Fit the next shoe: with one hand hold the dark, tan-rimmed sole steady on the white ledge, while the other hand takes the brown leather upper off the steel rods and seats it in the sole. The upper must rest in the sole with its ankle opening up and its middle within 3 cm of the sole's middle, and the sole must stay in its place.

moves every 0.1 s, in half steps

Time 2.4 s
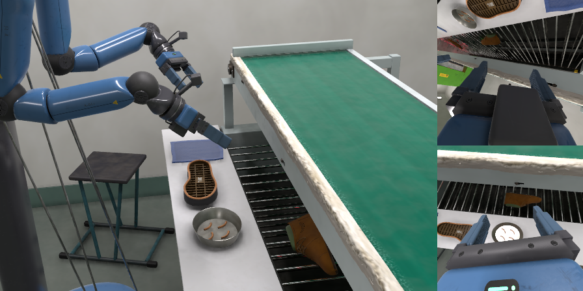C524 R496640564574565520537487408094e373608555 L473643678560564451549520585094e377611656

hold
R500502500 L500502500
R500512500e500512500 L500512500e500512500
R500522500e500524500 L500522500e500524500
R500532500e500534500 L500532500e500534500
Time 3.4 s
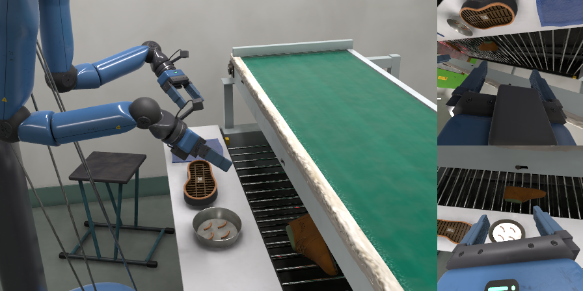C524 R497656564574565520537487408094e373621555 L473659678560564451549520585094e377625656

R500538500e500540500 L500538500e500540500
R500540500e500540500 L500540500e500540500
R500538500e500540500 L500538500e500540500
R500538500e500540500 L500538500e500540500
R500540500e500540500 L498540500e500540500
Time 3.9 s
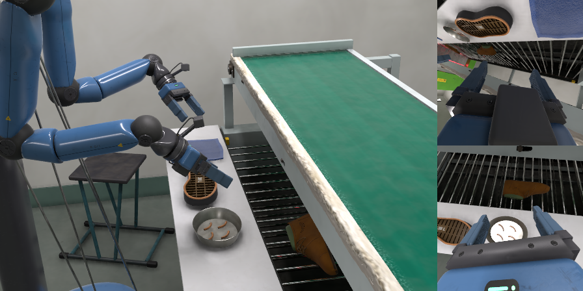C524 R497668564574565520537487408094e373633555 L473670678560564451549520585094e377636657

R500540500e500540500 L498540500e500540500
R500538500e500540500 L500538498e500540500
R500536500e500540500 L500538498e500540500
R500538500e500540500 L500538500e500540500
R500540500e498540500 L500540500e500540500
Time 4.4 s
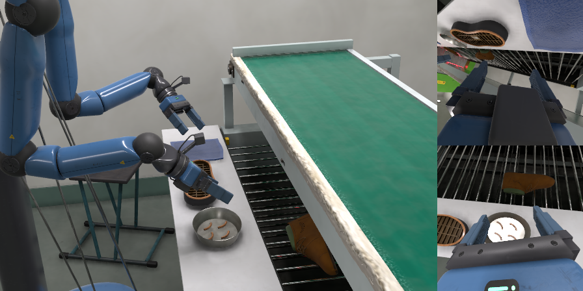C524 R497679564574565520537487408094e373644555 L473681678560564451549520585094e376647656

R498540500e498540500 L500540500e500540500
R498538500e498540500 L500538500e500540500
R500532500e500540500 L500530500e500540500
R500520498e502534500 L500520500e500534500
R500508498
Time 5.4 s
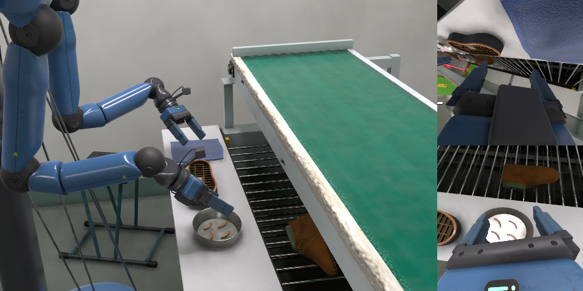C524 R497687564574565520538484409094e374655555 L473690678559564451552516584094e377658657

R515498500487486497500 L499502496521528484500
R520498499483480496500 L501502496528538479500
R531498498476474494500 L500504494536552470500
R539500498469468493500 L500504492544562462500
R545502499467466492500 L501504489547568457500
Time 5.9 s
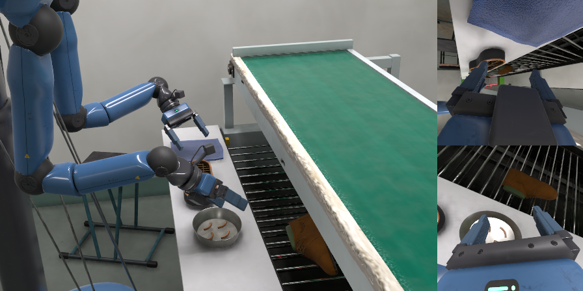C524 R505687564572566523557463427094e382657555 L473691676553565446583473549094e379658659

R547506498467466492500 L501504489547572457500
R549508500469466491500 L501504489545572456500
R551510499471466491500 L501504489544572454500
R551514499471468493500 L499504490542574452500
R551516499471468493500 L501504489539576451500
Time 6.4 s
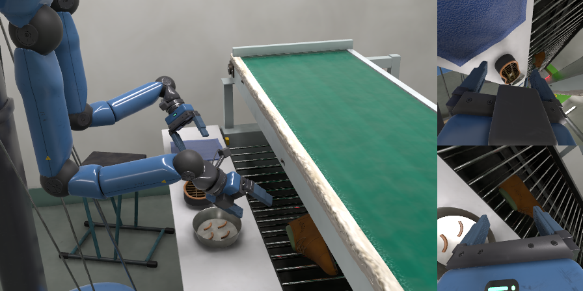C524 R519690564569567526572441462094e398658554 L474692673543568440567432471094e383658662

R552518501473468490500 L501506487537576449500
R550520502475470490500 L501506487537574449500
R546522503475474492500 L501504487534574448500
R542522504478476493500 L501504487530576447500
R538522505484480494500 L501504489530576447500
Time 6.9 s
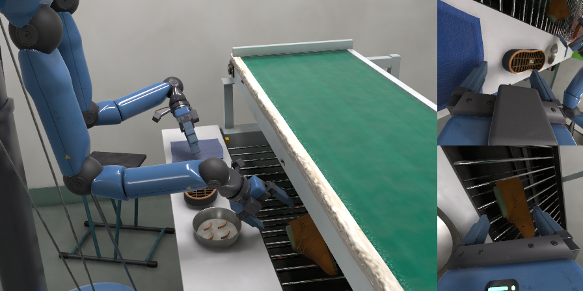C524 R533696565567568529572431496094e412657553 L474693669532569436490435425094e388658664

R534522506488486495500 L501504489528576446500
R528520505491490498500 L499504490525576444500
R522518505496494499500 L499504490523574445500
R518516506 L499506488520572448500
R514514505 L501504489518568450500
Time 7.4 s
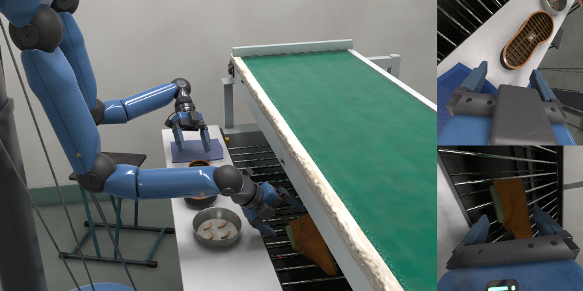C524 R540701566567569529571429505094e420655553 L474695666521570432417476449094e392658667

R513510503 L502504491514556457500
R509510502 L500504492511542468500
R504506501 L500504494507528480500
R502502501 L501504496503516487500
hold
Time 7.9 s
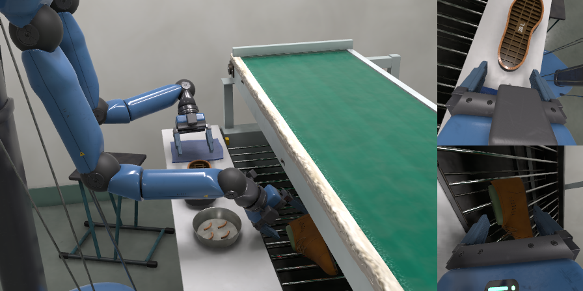C524 R541703567567568529571429505094e423655553 L475696664517571431403500476094e394657667

L500500498500502498500
L500498500
hold
hold
hold
R504506501 L500506498
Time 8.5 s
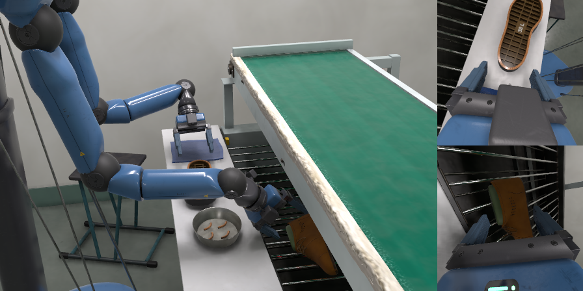C524 R542703567567569529571429505094e423655553 L475696664517571431403500477094e395657668

R511512501 L501512496
R518522499 L500520492
R525530500 L501526489
R527532501 L503526487
R526530504500500498500 L501524487
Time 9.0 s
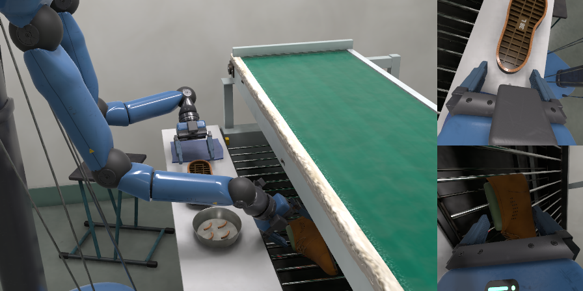C524 R548711567567568530570429505094e430653553 L475702662517570431403500477094e394657667

R524526504 L501520487
R522520505499502496500 L501516487
R519522503500502498500 L502510491
R521522503500500500500 L503506495500500500489
R524522504500500500500 L503504497
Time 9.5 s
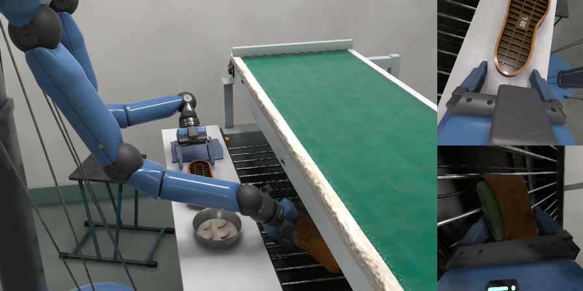C524 R554714569571564529565425505094e437649553 L475706659517570431403500477093e394657666

R528524505500502502500 L501502498500500500479
R527524508500500502500
R522524507500500502500 L502500500500500502488
R524508504502500500500
R519500503501500498500 L502500500500500500491
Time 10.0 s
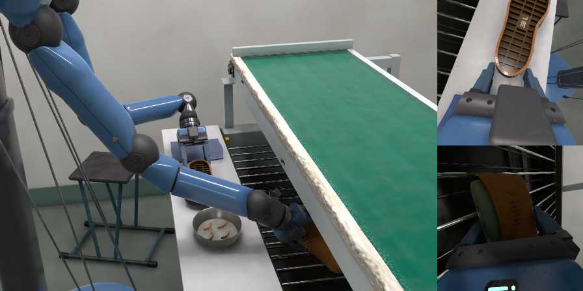C524 R561717570573561530563423504094e447644554 L475706659516571431403500477064e394657666

R517488502500500494500
R515478502500500492490
R512474499500500492484
R506478500500500494465
R504482499500500494500 L500500500500498500506
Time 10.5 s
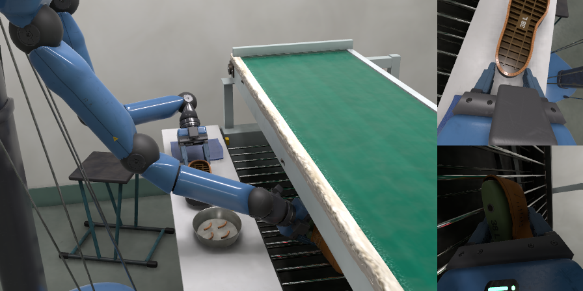C524 R564712571578556530557418504067e447644554 L476706659516571431403500477062e394657666

R500490500501500496465
R500496500
R496504501500500502490
R496502499501502504490
R496500499501502504490
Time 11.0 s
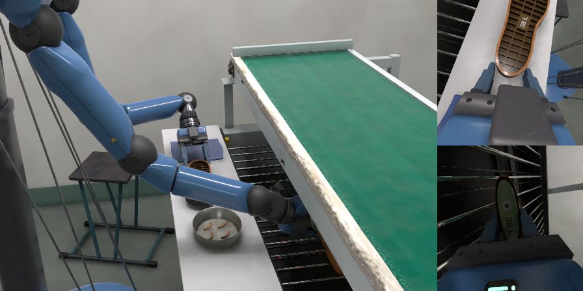C524 R565710571579554529555417504043e446645554 L476706659516570431403500477062e394657666

R494496500500500502490
R491490498502500501490
R483478498
R473464499
R456454497
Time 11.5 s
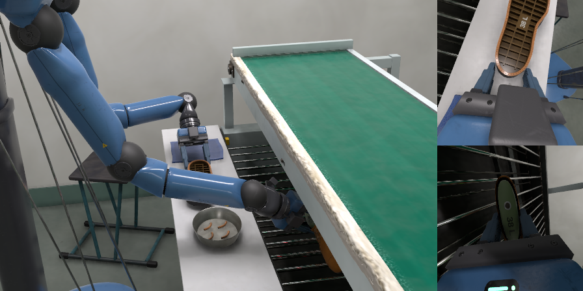C524 R559705570578555530557418503041e439649554 L476706659516570431403500477062e394657666

R441450496
R433454494
R431460495
R437466497
R452470498
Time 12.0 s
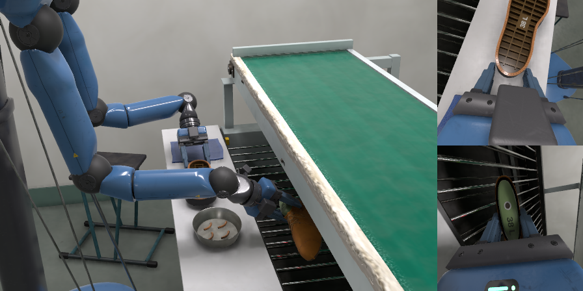C524 R542695569578555530557418503041e417656554 L476706659516571431403500477062e394657666

R470478497
R485486500
hold
hold
hold
hold
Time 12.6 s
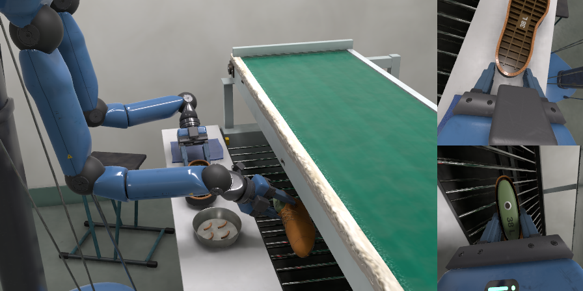C524 R539693569578555530557418503041e413657554 L476706659516570431403500477062e394657666

R490488502498500499500
R479480507498500500500
R467472517499498504500
R455462528498496509500
R440454540500496515500
